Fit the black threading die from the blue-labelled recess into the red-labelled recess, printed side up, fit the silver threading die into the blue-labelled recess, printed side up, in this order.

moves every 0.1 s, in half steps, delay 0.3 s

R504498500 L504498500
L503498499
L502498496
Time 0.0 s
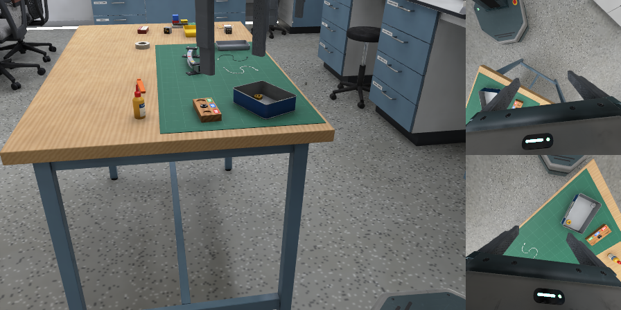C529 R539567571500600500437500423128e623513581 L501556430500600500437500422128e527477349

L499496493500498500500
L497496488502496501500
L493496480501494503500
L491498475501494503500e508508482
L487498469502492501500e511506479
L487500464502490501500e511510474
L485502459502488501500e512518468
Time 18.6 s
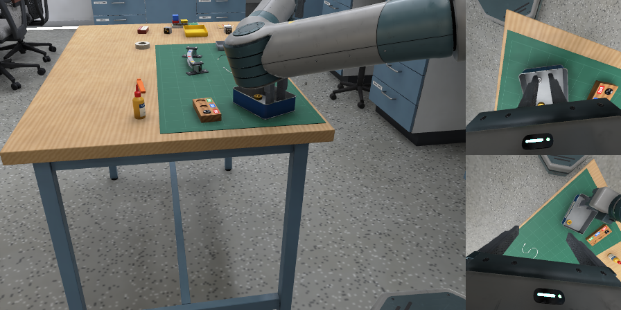C529 R539567571500600500437500422128e623513581 L530613522500600500419500441028e512554438

L506498507
L509500515
L513502521
L513504521
L512506514
L506510507e504500510
L502510501
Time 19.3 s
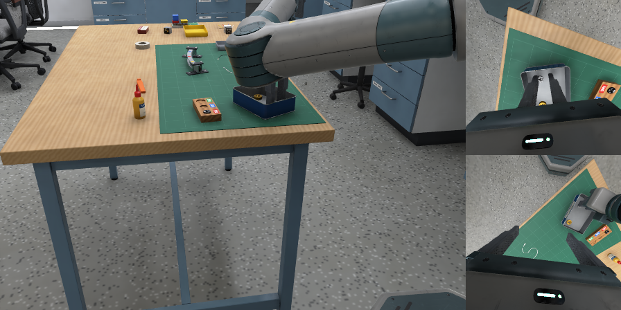C529 R539567571500600500437500423128e623513581 L530613524500600500419500441028e513554440

L501508498
hold
hold
L501500498
L501500498500500500472
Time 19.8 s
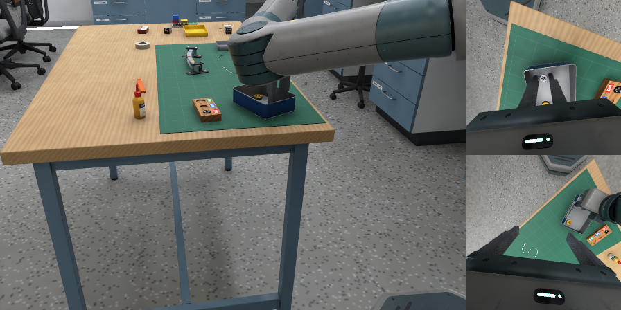C529 R539567571500600500437500423128e623513581 L532615526500600500419500441028e514554442

hold
hold
hold
hold
hold
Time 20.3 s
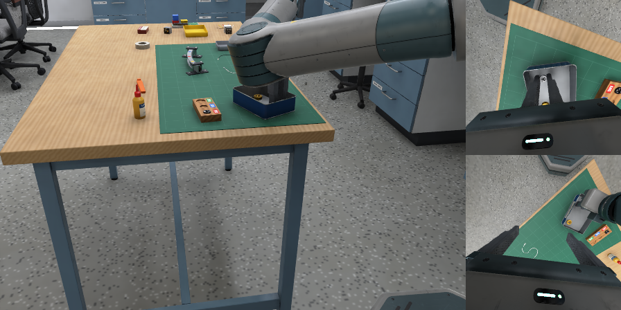C529 R539567571500600500437500423128e623513581 L531616526500600500419500441019e514555442

L503486499
L503470499
L503442499
L496422498
L474416495
L443428491
L410456486
L388482483
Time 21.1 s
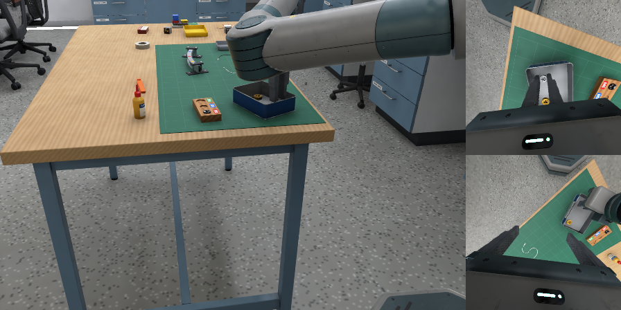C529 R539567571500600500437500423128e623513581 L532608526500600500419501441019e513551443

L376498480
L370504479
L370504479
L372506480e494480498
L380512481
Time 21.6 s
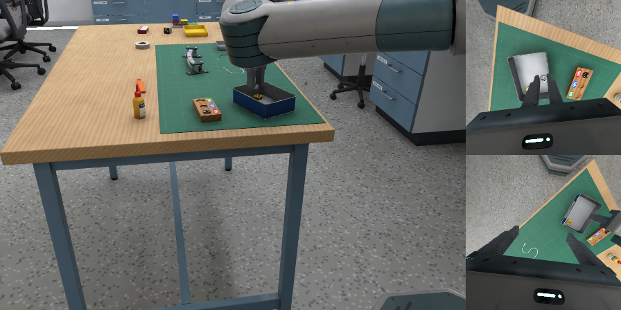C529 R539567571500600500437500423128e623513581 L513599523501600500419501441019e509544439

L394522483500500504500
L427536488
L462546492
L488544497
L500532500
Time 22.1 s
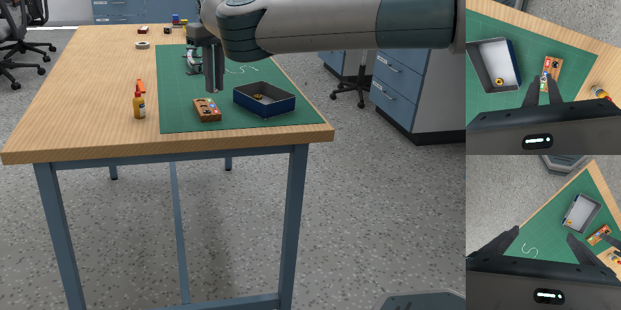C529 R539567571500600500437500423128e623513581 L486602519501600500419501441019e508541437

hold
L503506499
hold
hold
hold
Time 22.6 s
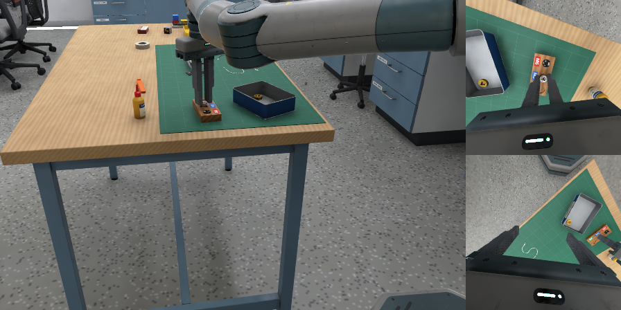C529 R539567571500600500437500422128e623513581 L481610519500600500419500442019e509545437

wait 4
L503500499
L503504499
L503506499
L503506499
L503506499
L503506499
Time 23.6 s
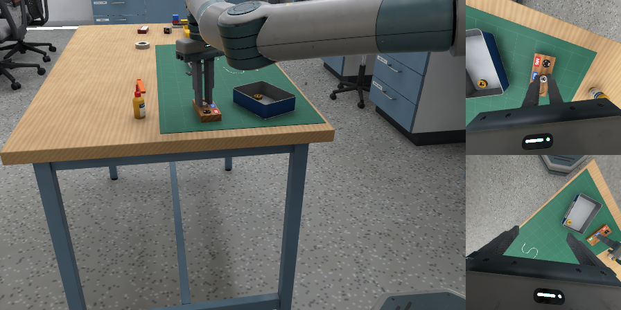C529 R539567571500600500437500423128e623513581 L481611519500600500419500441019e509545437

hold
hold
hold
hold
hold
L503500499
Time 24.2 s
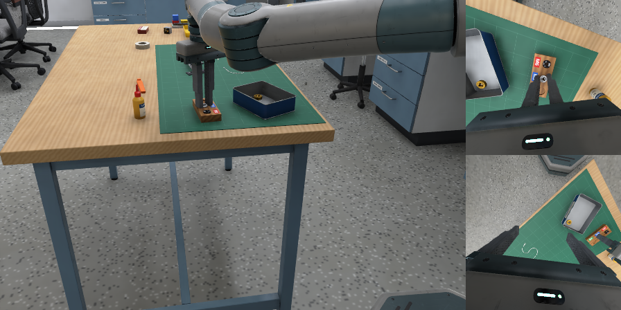C529 R539567571500600500437500423128e623513581 L481612518500600500419500441019e509546437

L503496499
L503492499
L503488499
hold
L501492498
L501498498
L500502500
L502506501
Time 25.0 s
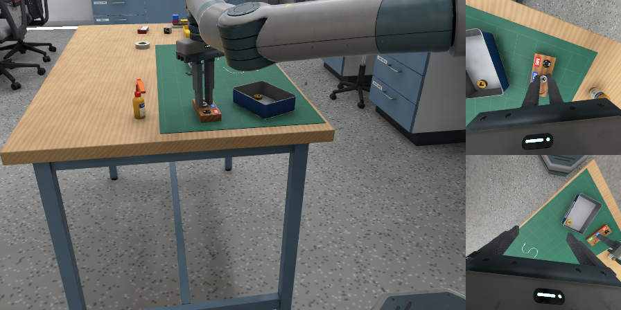C529 R539567571500600500437500423128e623513581 L482611519500600500419500441019e509545437

L503506499
L503506499
hold
hold
hold
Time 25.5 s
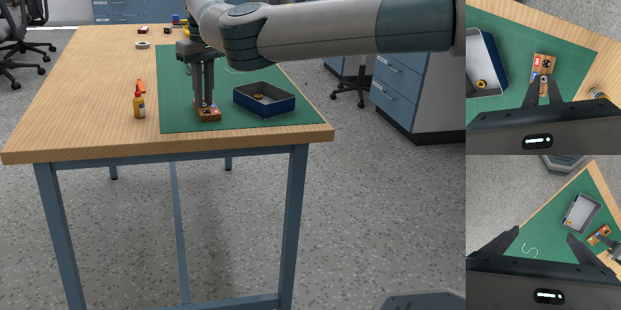C529 R539567571500600500437500423128e623513581 L481611519500600500419500441019e509546438

hold
L503504499
hold
hold
L503502499
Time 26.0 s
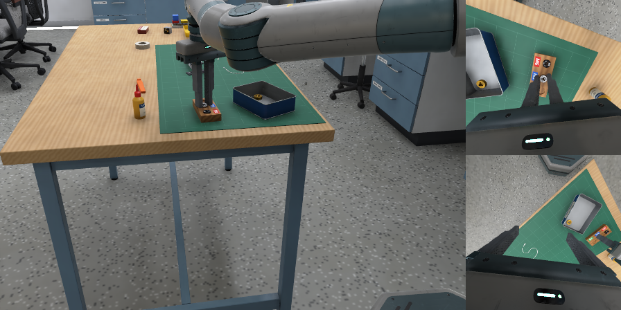C529 R539567571500600500437500423128e623513581 L481611519500600500419500441019e509546438

L503498499
L503494499
L503490499
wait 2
L502498496
L501502498
L501506498
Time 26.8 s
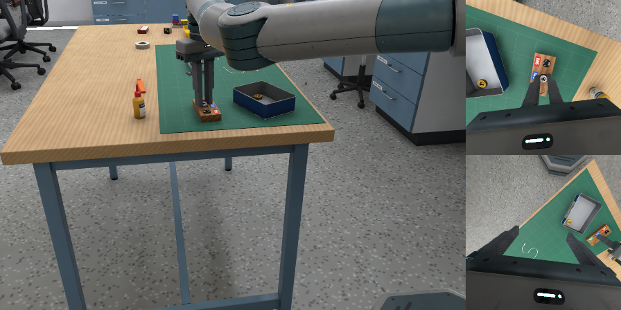C529 R539567571500600500437500423128e623513581 L481611519500600500419500442019e509545438

L503506499
L503506499
hold
hold
hold
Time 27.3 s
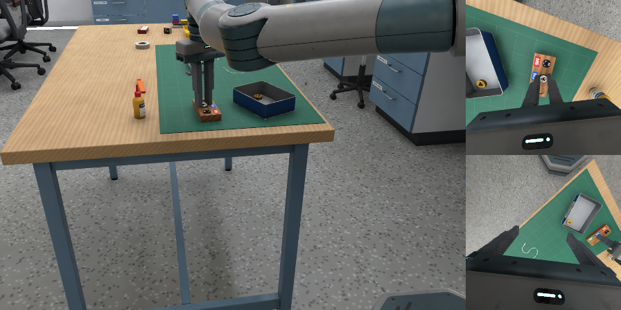C529 R539567571500600500437500423128e623513581 L481611519500600500419500441019e509546438

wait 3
L503502499
L503498499
L503494499
L503490499
hold
hold
L503498497
L501502498
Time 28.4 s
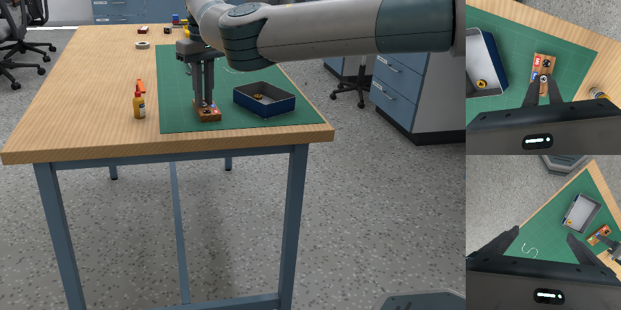C529 R539567571500600500437500422128e623513581 L481611519500600500419500441019e509546438

L501506498
L501506498
L503506499
hold
hold
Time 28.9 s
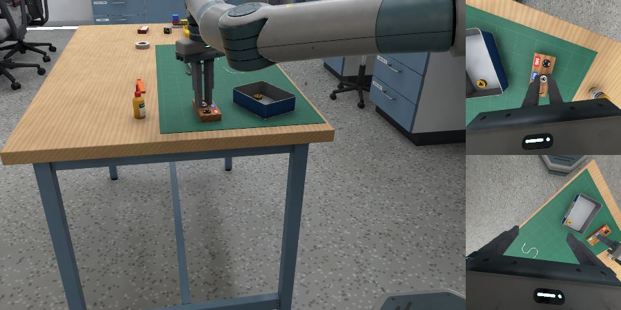C529 R539567571500600500437500423128e623513581 L481611519500600500419500441019e509546438

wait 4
L503502497
L503498497
L503496497
L504496495
L504498495
L503500497
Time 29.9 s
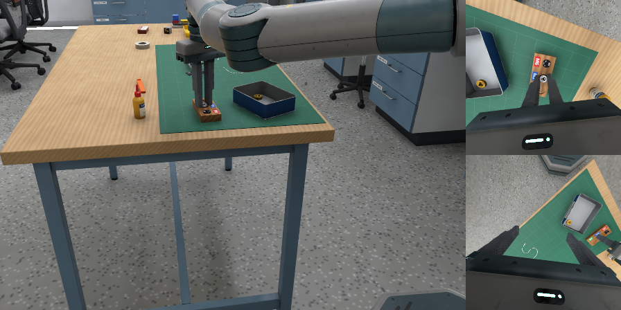C529 R539567571500600500437500423128e623513581 L481611519500600500419500441019e509546437

L503504499
L503504499
L503504499
hold
hold
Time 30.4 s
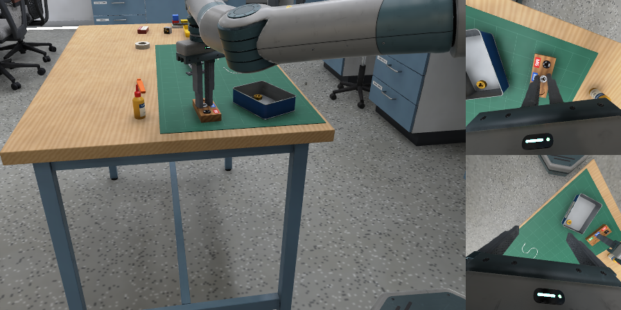C529 R539567571500600500437500422128e623513581 L482612518500600500419500441019e509546437

hold
hold
L503498497500500500510
L503498499500500500509
L503496499
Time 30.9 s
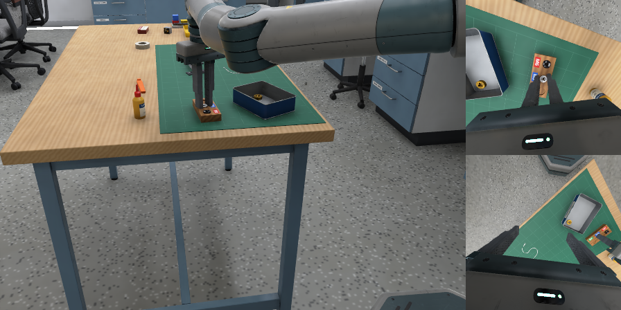C529 R539567571500600500437500423128e623513581 L481612519500600500419500441019e509546437

hold
hold
hold
hold
hold
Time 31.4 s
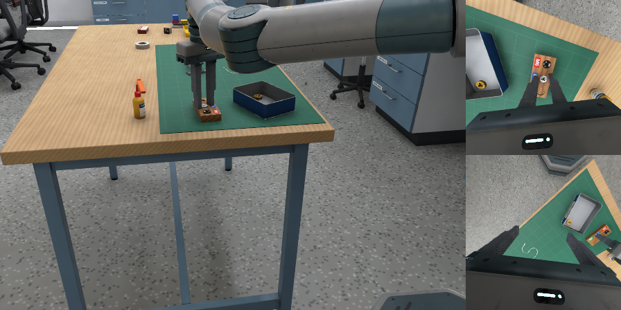C529 R539567571500600500437500422128e623513581 L482612518500600500419500441028e509546437

hold
L503486499
L503470499e499480508
L503440499
L501412498500500500532
L503394499
L503392499500500500525
L503414499
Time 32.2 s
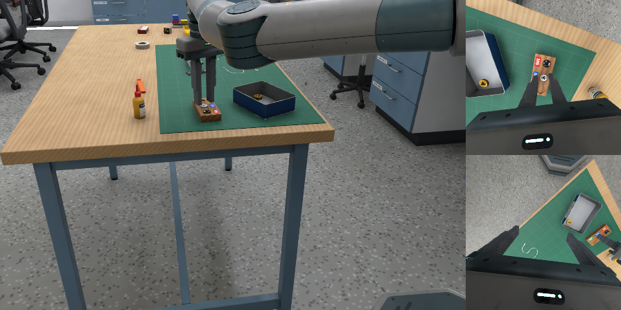C529 R539567571500600500437500423128e623513581 L482608518500600500419500441028e509544437

L503438499
L503466499
hold
hold
hold
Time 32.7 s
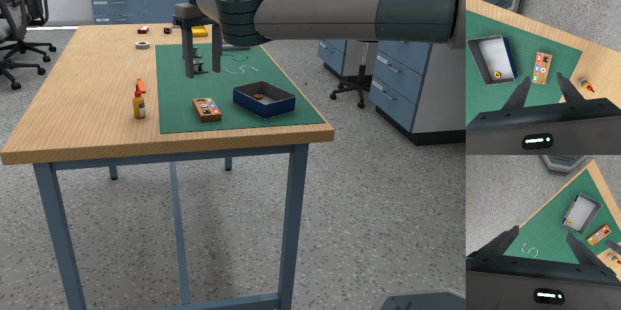C529 R539567571500600500437500423128e623513581 L482589519499600500419500441070e507534437

hold
hold
hold
hold
hold
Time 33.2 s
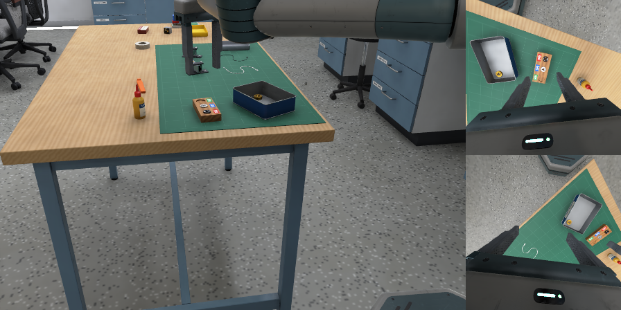C529 R539567571500600500437500422128e623513581 L482587518500600500419500441070e507533438

hold
hold
hold
hold
hold
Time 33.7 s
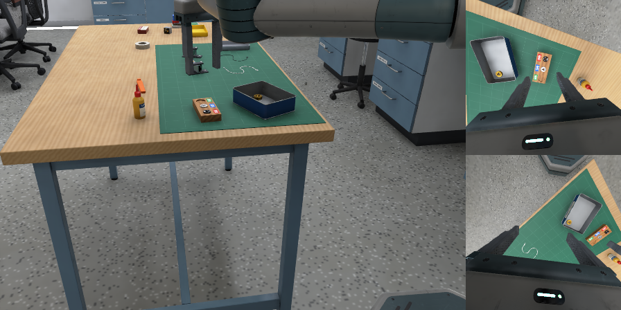C529 R539567571500600500437500422128e623513581 L482587518500600500419500441070e507533438

done
